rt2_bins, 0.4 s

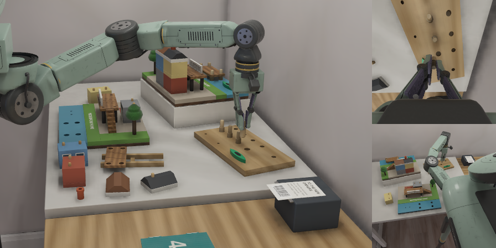R 835 -14 102, -1 0 -100, 100 -4 -1, 9. Base. Camera 354 -1395 645, 21 91 -36, 98 -22 2

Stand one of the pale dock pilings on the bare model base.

0 128 128 128 128 128 128 241 65 128 128
